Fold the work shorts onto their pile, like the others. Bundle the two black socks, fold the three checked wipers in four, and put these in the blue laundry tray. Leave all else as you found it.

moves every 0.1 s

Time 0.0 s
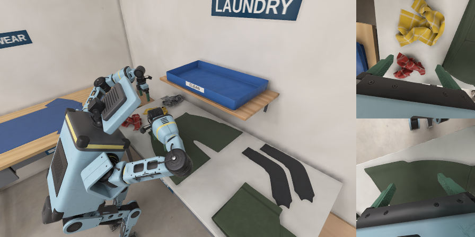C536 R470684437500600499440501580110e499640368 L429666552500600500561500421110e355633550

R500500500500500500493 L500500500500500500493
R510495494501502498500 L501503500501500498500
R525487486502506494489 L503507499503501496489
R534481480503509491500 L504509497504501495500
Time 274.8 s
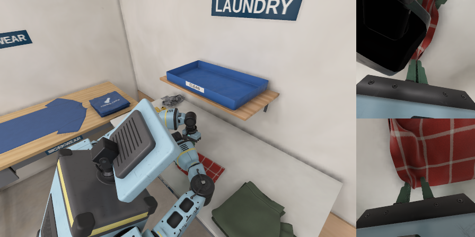C536 R497714420506600500576495435020e521661349 L517704449504599490424509564002e438651454

R502504498499500500500
R502503499499500499493
R503503498
R503504498499500499493
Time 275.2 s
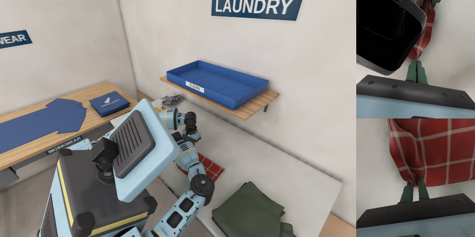C536 R497714420507600499576494435007e521661349 L517704449504599490424509564002e438651454

R503504498499500500493
R503504497
R503503497
R503503498
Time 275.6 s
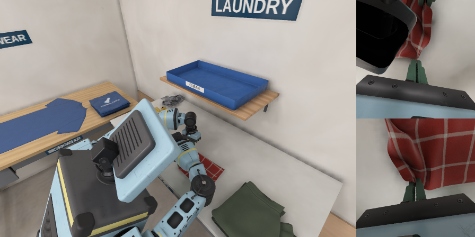C536 R498714419507600499576494435005e522661349 L517704449504599490424509564002e438651454

R502504499
hold
hold
hold
R501503499
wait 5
R501498499501500499500
R500492499502500498500
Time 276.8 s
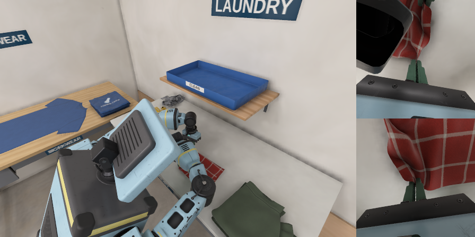C536 R498713419508600499576494435004e522660348 L517704449504599490424509564002e438651454

R499487499502500498500
R499486499502500498500
R499486499503500498500
R499487499502500498500
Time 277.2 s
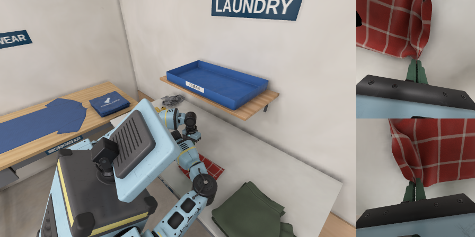C536 R498707419511599503576494435004e523657347 L517704449504599490424509564002e438651454

R500492499501500499500
R500498500
hold
hold
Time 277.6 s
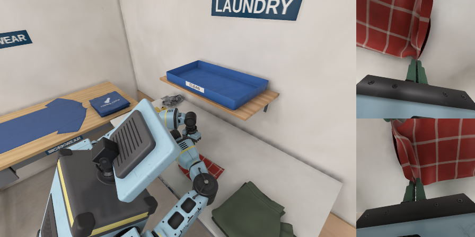C536 R498705419512599504576493435004e523656347 L517704449504599490424509564002e438651454

R504488492501496500500 L505487492500496502500
R509476484502492501500 L509473484500492504500
R513471480502490502500 L510467479500491505500e519479484
R512473480502490502500 L508469480500490505500
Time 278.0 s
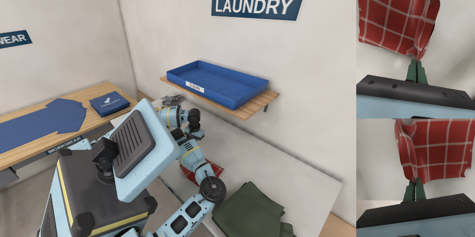C536 R502695412510599508583496444004e529652341 L520692442499600490417505555002e443645450

R511473481502490502500 L506470482500490505500
R512474480501490502500 L504471482499490505500
R513473479501488501500 L503470482499488502500
R514472477500486499500e513481478 L502470482499486500500
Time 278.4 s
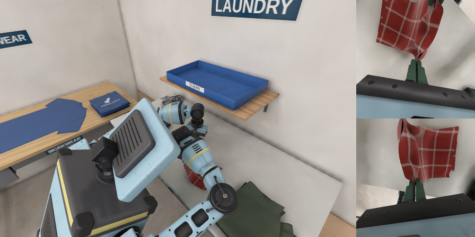C536 R507684403506599512591499459004e536648331 L522679434497599489408501540002e448638444

R514471476500486497500e512474476 L499469482499485498500
R514472475500486497500e510477475 L497469480499485498500
R514472475499486497500e509476473 L495470480498485498500e492483501
R514473476499485497500e507477473 L495471480498485498500e490481501
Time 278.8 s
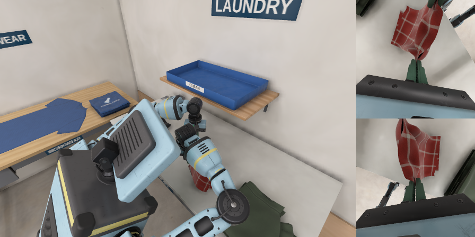C536 R513671392508599513598495480004e541637320 L520666426503599487402505518002e446632444

R513474478500485497500e506483476 L494472482499485498500
R513478481500486498495e505485476 L493476483499485498500
R512480485500486498500e503484478 L493479484499484498500
R511482488500485498500e502488482 L493481486499484498500
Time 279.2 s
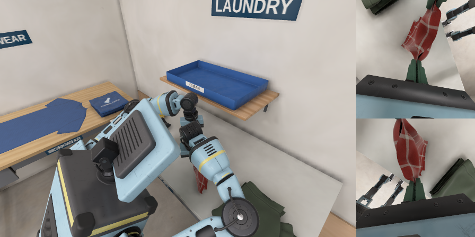C536 R518661384508598515600491503003e543630309 L517655418509599487401509494002e442625444

R510484489500485498500 L493483487500485498500
R510485490501485498500 L494484487500485498500
R511485492501485498500 L494484487500484498500
R511486492501485498500 L494486488500484498500
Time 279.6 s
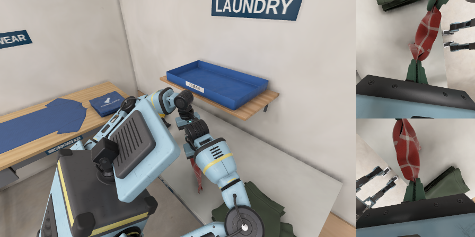C536 R523655379507598518596488525003e544628303 L514648413515598490405512471002e438620445

R510487494501485498500 L493487489500484498500
R510488496501485498500 L493488489500484498500
R510490497501485498500 L493489489500485498500
R510491498501485498500e500495491 L493491490500485498500e492486497
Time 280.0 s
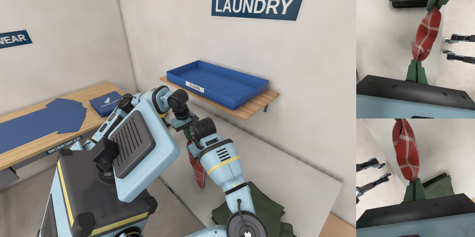C536 R527650378506598521589486543003e545628300 L511644408520598494413515452002e435615444

R510493501501485498500e498489491 L492493491501484498500
R508494502502486498500 L492494492501485498500
R505497502501491499500 L495497496500491499500
R502499501
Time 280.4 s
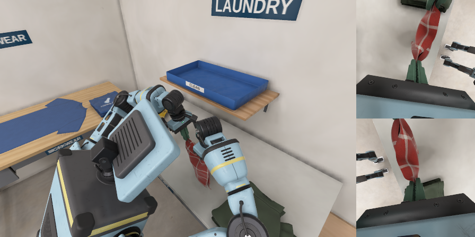C536 R530648378504597523579483560003e544626297 L508641405524597499425518436002e432610443

L500501500
hold
hold
hold
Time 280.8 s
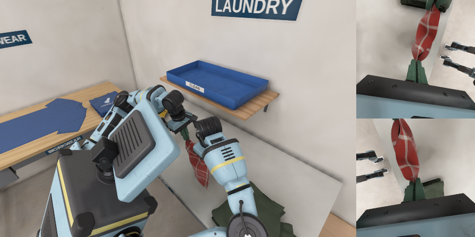C536 R530648378504597523579483559003e544626298 L508641405523597499425517436002e432610443

hold
hold
hold
hold
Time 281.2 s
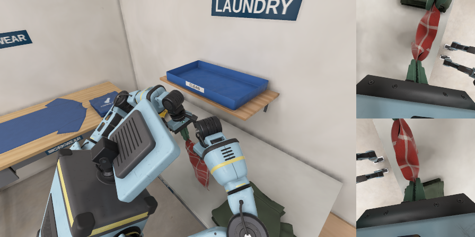C536 R530648378504597523579483559003e544626298 L508641405523597499425517436002e432610443

hold
hold
hold
R506511505502500498500 L505511505501500499500
R513522510503501497500 L511522510502500498500
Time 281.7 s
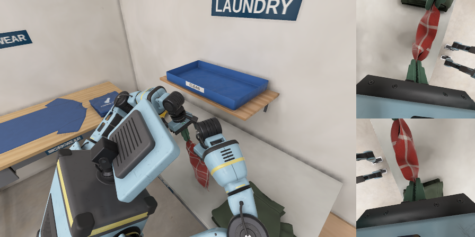C536 R532651379506597525578480559003e545627298 L510645406524597500425519436002e433611444

R518525514502501497500 L517524514503499497500
R519521516502500497500 L519521516503499497500
R519519517502500497500 L520519516502499497500
R519518517503500498500 L520519516502500497500e507510501
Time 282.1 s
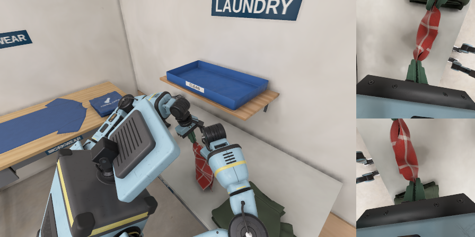C536 R540661386510596527578476558003e546632300 L518654413528596503427524436002e436617445

R520519516503500498500 L519520516502500498500e506510501
R520520516502501497500 L519521516502499498500e507511501
R519520516502501497500 L519521516502499497500e507511501
R518520516503500497500 L518521516502500497500e507512501
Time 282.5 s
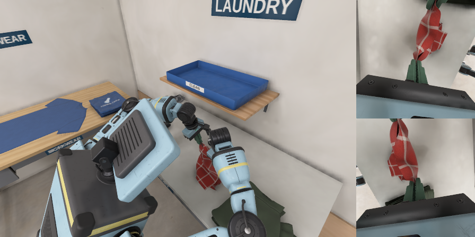C536 R549669393513595530578471556003e547637302 L527663420531595506428528437002e439622445

R518520516503500497500 L518521515502499497500e507512500
R519519516503501497500 L519521515502499497500e507513500
R519520516503501497500 L519520515503499496500e508511499
R519519516503501496500 L519521516503499496500
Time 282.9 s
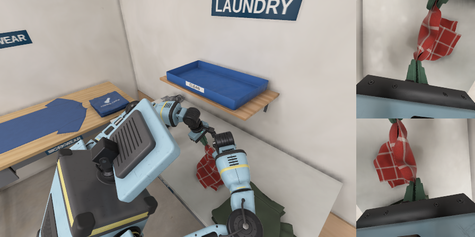C536 R557679400518593533577466554003e547642306 L535672427535593510430534437002e442627445

R518520516503501496500 L518521516503499496500
R518519516503501496500 L518521516503499496500
R519520515503500496500 L519521515503500496500
R518518514503500497500 L518519514503500496500
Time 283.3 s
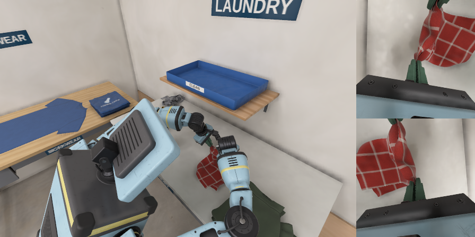C536 R566687406523590536575460552003e546647310 L544682434540591514432540438002e446633444

R511511509502501498500 L510512509
R503503503
L500499500
hold
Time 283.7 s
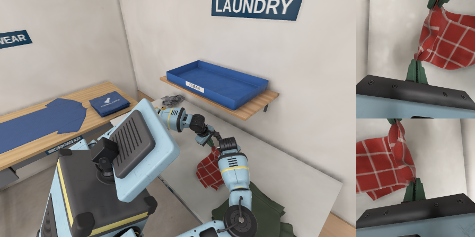C536 R567689407524589537575458551003e546648311 L545684435541590515433541438002e447636444

hold
hold
R509509508501500499500 L510510509501499499500
R519519516502500498500 L520520517502499498500
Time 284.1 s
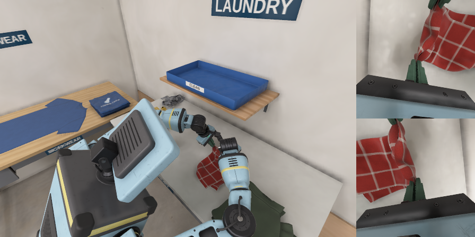C536 R570692410525589538575457551003e546649312 L548687437542589516434542438002e449637443

R523525518502500498500 L524526521502499497500e515516489
R521523517503500497500 L523525520502499497500
R519522515503501497500 L521525519503500496500
R518521515503501496500 L521527518503500496500
